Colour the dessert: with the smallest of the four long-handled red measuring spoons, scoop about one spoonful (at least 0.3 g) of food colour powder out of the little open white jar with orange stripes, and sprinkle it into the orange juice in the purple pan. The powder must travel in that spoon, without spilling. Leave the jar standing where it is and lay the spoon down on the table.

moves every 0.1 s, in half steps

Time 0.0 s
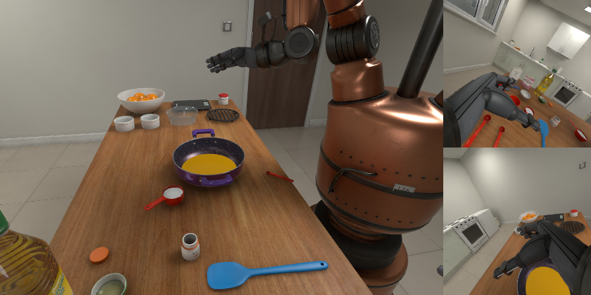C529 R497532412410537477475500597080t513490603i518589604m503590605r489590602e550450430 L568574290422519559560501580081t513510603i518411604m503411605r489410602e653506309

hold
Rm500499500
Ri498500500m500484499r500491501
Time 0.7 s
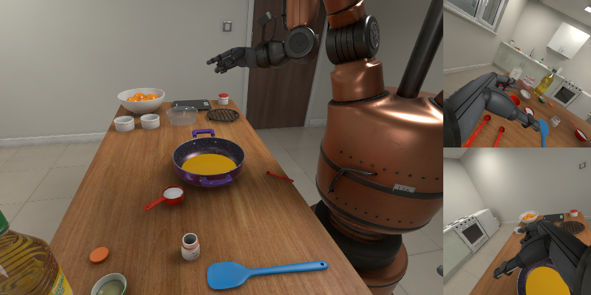C529 R497532412410537477475500597061t513490603i513589604m505538572r491534568e550450430 L568574290422519559560501580081t513510603i518411604m503411605r489410602e653506309

Rr501496482
Rm500499495r500499494
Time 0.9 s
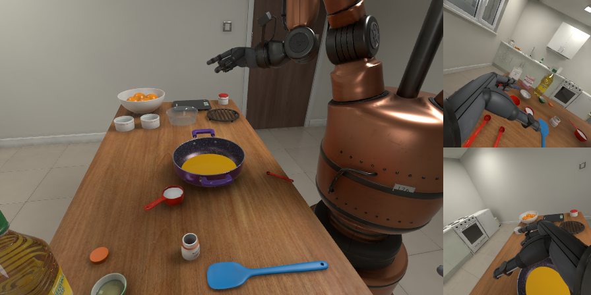C529 R497532412410537477475500597060t513489603i513589604m505537566r492533559e550450430 L568574290422519559560501580081t513510603i518411604m503411605r489410602e653506309

Rt500501500i500499500m500500496r500500496
R507508500502502497500t500508501i500491500r500501497
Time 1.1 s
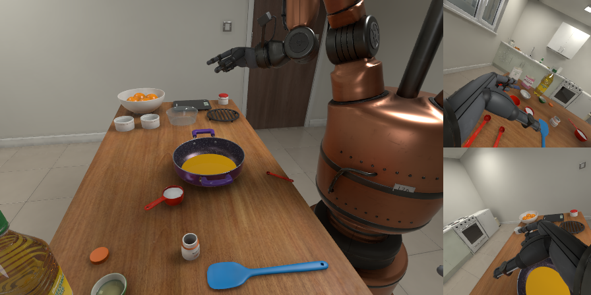C529 R497532413410537477476500597059t513491603i513587604m505537563r491533557e550450431 L568574290422519559560501580081t513510603i518411604m503411605r489410602e653506309

R517520500503506492500t500512496i500486493
R533538501506512487500t500514490i500485487
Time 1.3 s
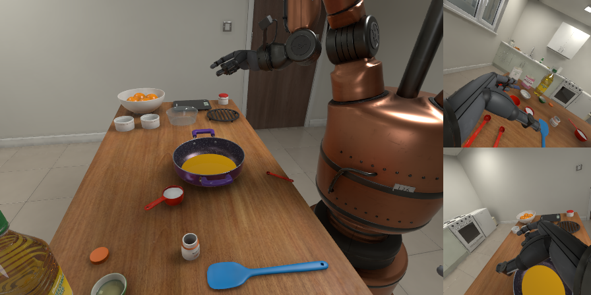C529 R499535413411541481478499598043t513500603i513575601m505537563r492534556e549450429 L568574290422519559560501580081t513510603i518411604m503411605r489410602e653507309

R549556502510518482500t500512487i500489488
R557568502511522476500t500511490i500490494
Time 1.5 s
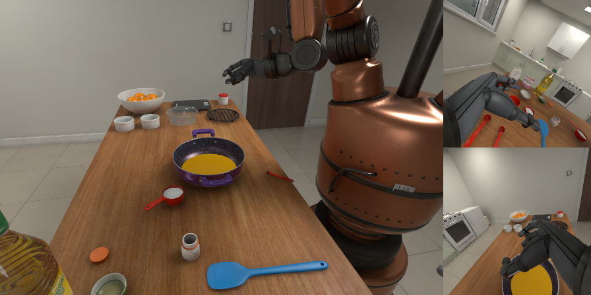C529 R505542413413548489485496599032t513508594i513568592m505537563r492534556e547453423 L568575290422519559560501580081t513510603i518411604m503411605r489410602e653507309

R558570503512522475500t501511495i501490498
R558572503510522475500t501510498i501495500
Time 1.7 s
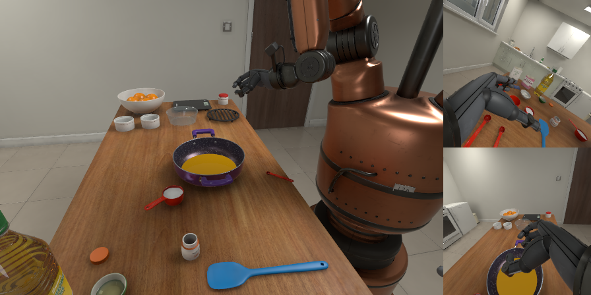C529 R512550414417556498493493600022t514514591i514562592m505537563r492534556e544457417 L568575290422519559560501580081t513510603i518411604m503411605r489410602e653507309

R559572502507524476500t501505500i501496500
R559570502504524473500
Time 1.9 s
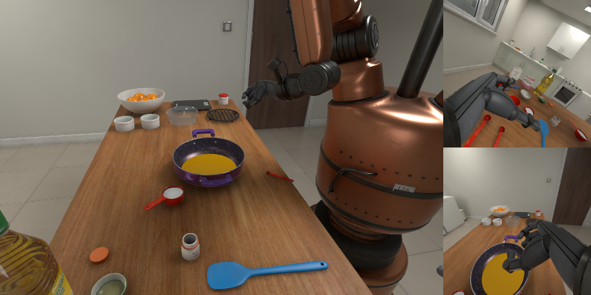C529 R518558414423563507501491600018t514518591i514561592m505537563r492534556e541462410 L568575290422519559560501580081t513510603i518411604m503411605r489410602e653507309

R558570503502522472500i500498500
R557572505500522471500t500501500
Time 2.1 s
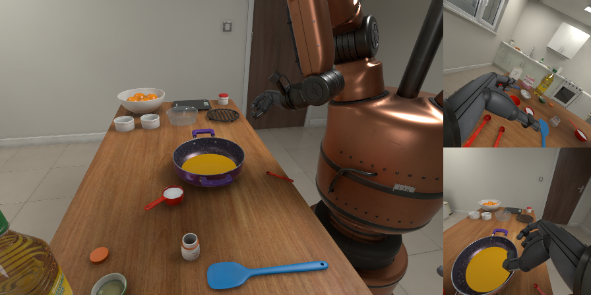C529 R525566415430571513508490599017t514518591i514559592m505537563r492534556e539467406 L568575290422519559560501580081t513510603i518411604m503411605r489410602e653507309

R559574506500522471500t499500499i500498499e472552474
R560574504498522474500t500505498i501494498m501500498r500500498e471558475
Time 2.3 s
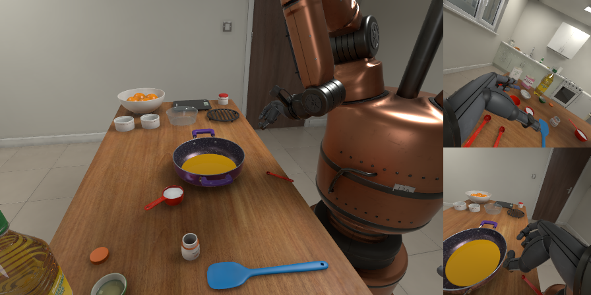C529 R531574415439577519516489598016t514519591i514558591m505537563r492534556e536473402 L568575290422519559560501580081t513510603i518411604m503411605r489410602e653507309

R562576506494520477500t500502499i500498499m500500499r500500499
R564576505493518478500t500501500i499502501
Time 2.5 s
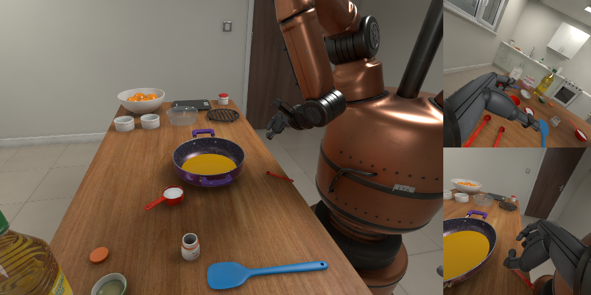C529 R538583416447582521522490597013t514521590i515556590m505537561r492534555e533479399 L568575290422519559560501580081t513510603i518411604m503411605r489410602e653507309

R563578507493518478500t500499501i499503501m500500501r500500501
R563578507492518480500
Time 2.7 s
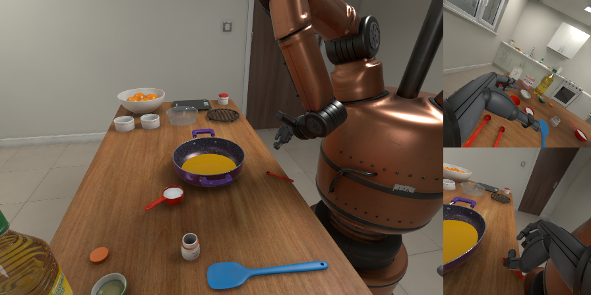C529 R546592417455587522528490596015t514520590i514559591m505537562r492534555e531487396 L568575290422519559560501580081t513510603i518411604m503411605r489410602e653507309

R562578506491516482500
R557582505489516480500e478578493
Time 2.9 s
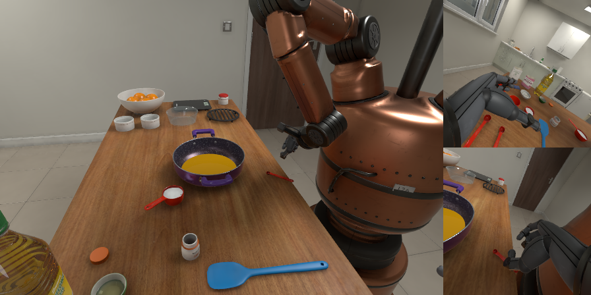C529 R552600417462590522533491594015t514520591i514559591m505537562r492534556e530494394 L568575290422519559560501580081t513510603i518411604m503411605r489410602e653507309

R547586505489518480500e475582505
R528586505490518483500e475572512
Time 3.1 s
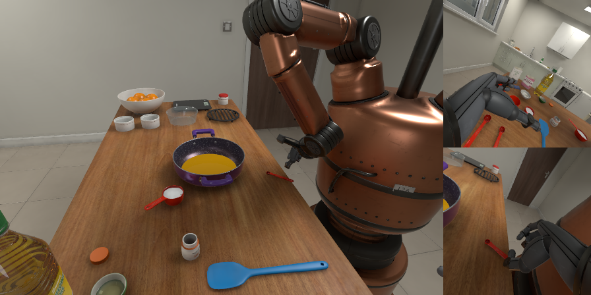C529 R557610418470593520539492592015t514520591i514559591m505537562r492534556e527503394 L568575290422519559560501580081t513510603i518411604m503411605r489410602e653507309

R511580502488514485500e477564520
R502564501491510489500
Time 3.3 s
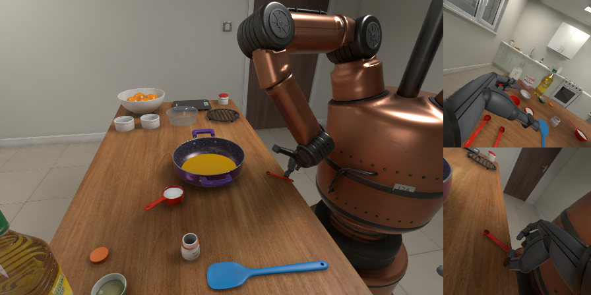C529 R558619418476595518543494590015t514520591i514559591m505537562r492534556e524511396 L568574290422519559560501580081t513510603i518411604m503411605r489410602e653506309

R501546503493508493500
R499526502496504495500
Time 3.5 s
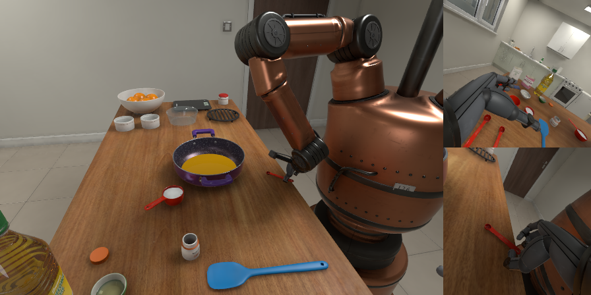C529 R558623418479596517545494589015t514520591i514559591m505537562r492534556e523515398 L568575290422519559560501580081t513510603i518411604m503411605r489410602e653507309

R500510500
hold
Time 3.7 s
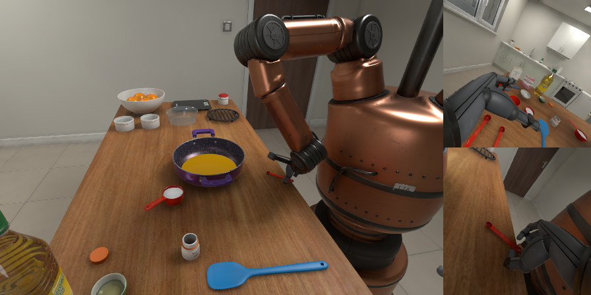C529 R558624418479596517545494589015t514520591i514559591m505537562r492534556e523516398 L568575290422519559560501580081t513510603i518411604m503411605r489410602e653506309

hold
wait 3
R501502506
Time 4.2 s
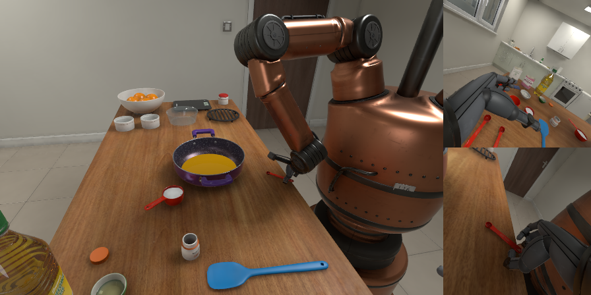C529 R558624418479596517545494589015t514520591i514559591m505537562r492534556e523516398 L568575290422519559560501580081t513510603i518411604m503411605r489410602e653506309

R502506508
R503506509
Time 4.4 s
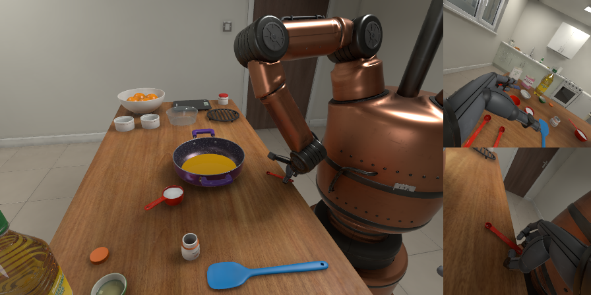C529 R558625419479596517545494589015t514520591i514559591m505537562r492534556e523517398 L568575290422519559560501580081t513510603i518411604m503411605r489410602e653506309

R504506508497500501500
R504508508
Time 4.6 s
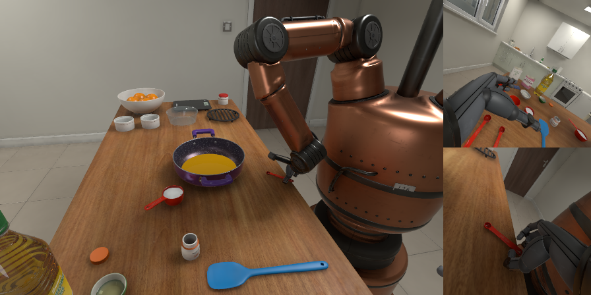C529 R559625419479597516545495589015t514520591i514559591m505537562r492534556e523517398 L568575290422519559560501580081t513510603i518411604m503411605r489410602e653506309

R503508509500498500500
R501508506
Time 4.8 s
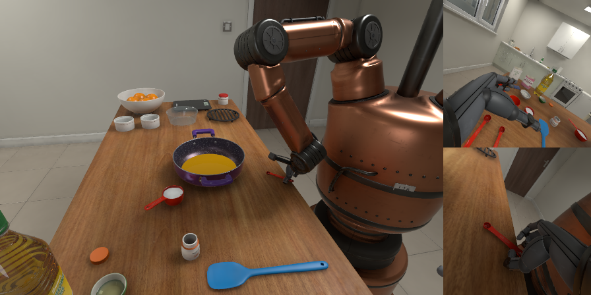C529 R559626421479596516544495590015t514520591i514559591m505537562r492534556e523518398 L568575290422519559560501580081t513510603i518411604m503411605r489410602e653506309

R500506500
R500506500
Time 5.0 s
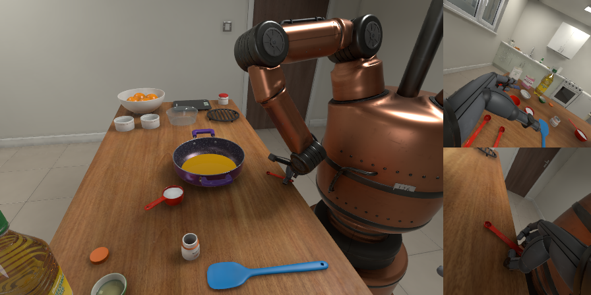C529 R559627420479596516544495590015t514520591i514559591m505537562r492534556e523519398 L568575290422519559560501580081t513510603i518411604m503411605r489410602e653506309

R502508501
R502508501
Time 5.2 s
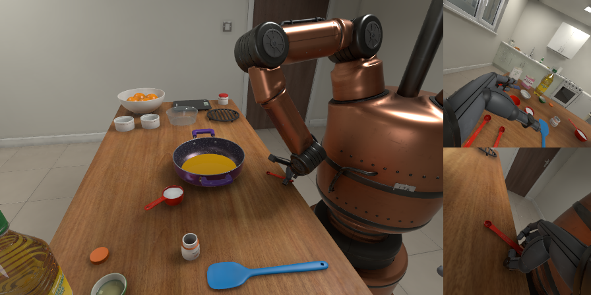C529 R559627420479596516544495590015t515520590i514559591m505537562r492534556e523519398 L568574289422519559560501580081t513510603i518411604m503411605r489410602e653506309

R500498500
Rt499499501
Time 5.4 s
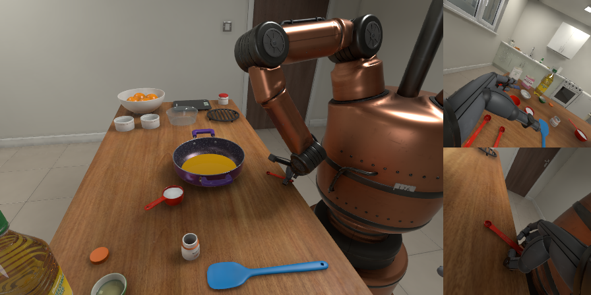C529 R559627420479596515544495590015t514520590i514559591m505537562r492534556e523519398 L568575290422519559560501580081t513510603i518411604m503411605r489410602e653507309

hold
hold
hold
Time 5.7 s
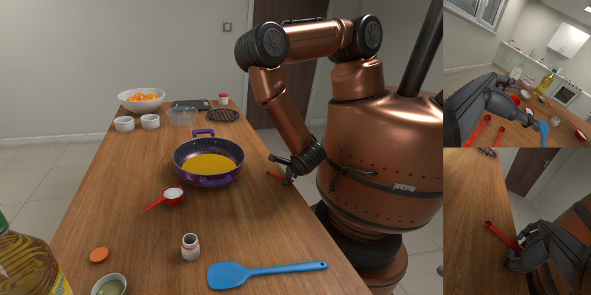C529 R559627420479596516544495590015t514520591i514559591m505537562r492534556e523519398 L568575290422519559560501580081t513510603i518411604m503411605r489410602e653506309

hold
Rt500505500i500495500
hold
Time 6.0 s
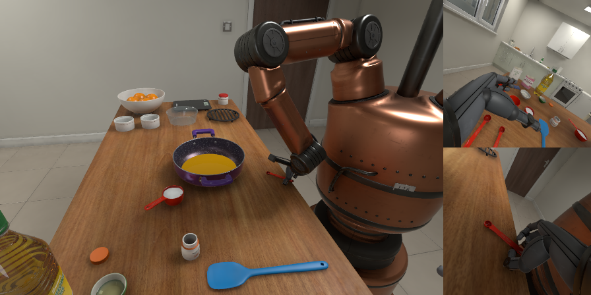C529 R559627420479596516544495590012t514522591i514556592m505537562r492534556e523519398 L568575290422519559560501580081t513510603i518411604m503411605r489410602e653506309

Ri501495500
Ri501495500
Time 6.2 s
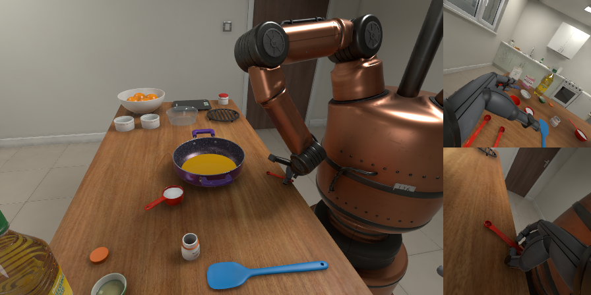C529 R559627420479596516544495590008t514524591i515554592m505537562r492534556e523519398 L568575290422519559560501580081t513510603i518411604m503411605r489410602e653506309

Rt500502500i500495500
Rt500502500i500495500
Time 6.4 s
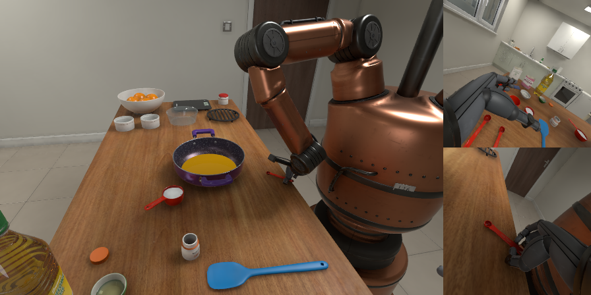C529 R559627420479596516544495590006t514525591i515550592m505537562r492534556e523519398 L568575290422519559560501580081t513510603i518411604m503411605r489410602e653506309

Rt500503500i500495500
Rt500503500i500495500
Rt500499499i500499499
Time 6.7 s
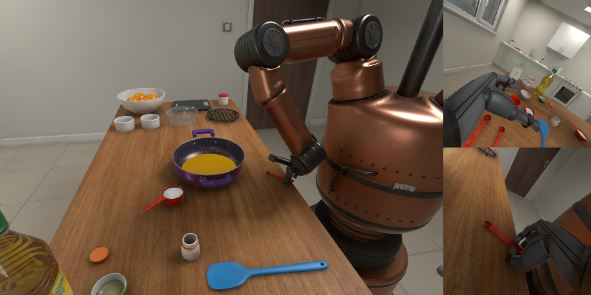C529 R559627420479596516544495590004t514526591i515548592m505537562r492534556e523519398 L568574290422519559560501580081t513510603i518411604m503411605r489410602e653506309

R500502500t501501498i501497498m500500498r500500498
R499504502m500500497
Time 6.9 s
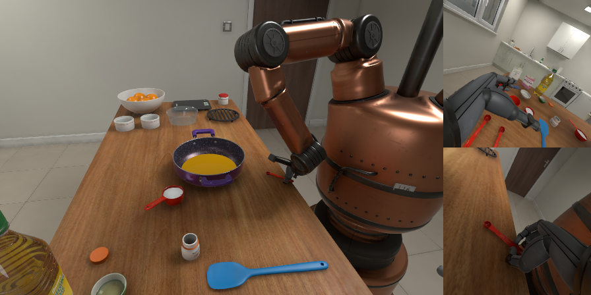C529 R559627420479596516544495590004t514526590i515548592m505537562r492534555e523519398 L568575290422519559560501580081t513510603i518411604m503411605r489410602e653506309

Rt500503499r500500497
R500504500i500497499m500500497
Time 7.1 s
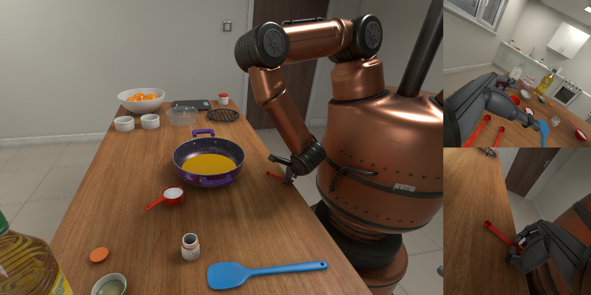C529 R559627420479596516544495590004t515526590i516548591m505537559r492534553e523519398 L568575290422519559560501580081t513510603i518411604m503411605r489410602e653506309

Rr500500498
Rm500500498r500501498
R500502500
hold
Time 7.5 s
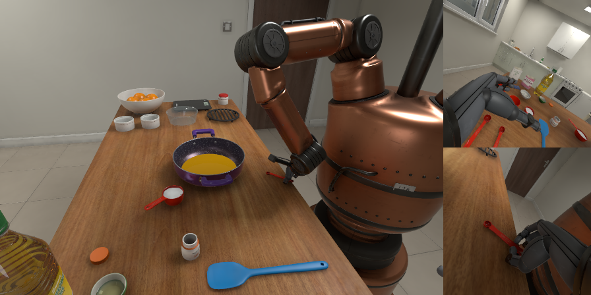C529 R559627420479596516544495590004t515526590i515548591m505537557r492535551e523519398 L568575290422519559560501580081t513510603i518411604m503411605r489410602e653506309

hold
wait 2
R500492500
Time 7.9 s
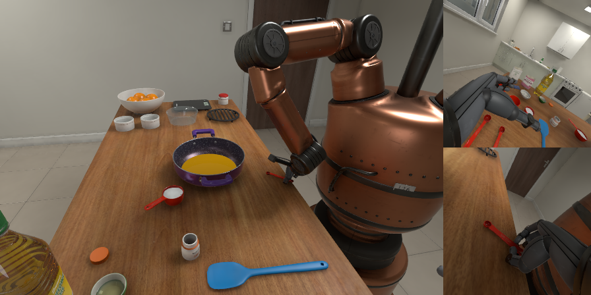C529 R559627420479596516544495590004t514526590i515548592m505537557r492535551e523519398 L568575290422519559560501580081t513510603i518411604m503411605r489410602e653506309

R499484502
R501478503501494496500m500500499r500500499
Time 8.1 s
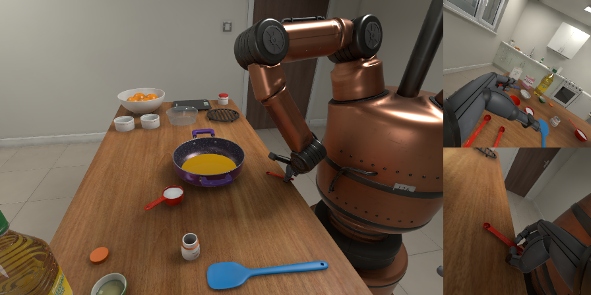C529 R559625421479597516544495590004t514526590i515548592m505537557r492535551e523518398 L568575290422519559560501580081t513510603i518411604m503411605r489410602e653506309

R499474504500486493500
R497470505501478488500
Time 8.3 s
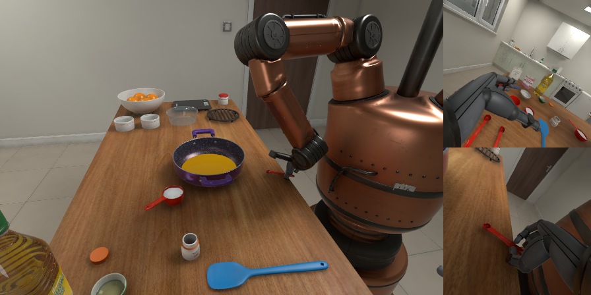C529 R559622421482597514538493592004t514526590i515548592m505537556r492535550e523515398 L568575290422519559560501580081t513510603i518411604m503411605r489410602e653506309

R496466507503470485500
R496464507503468485500
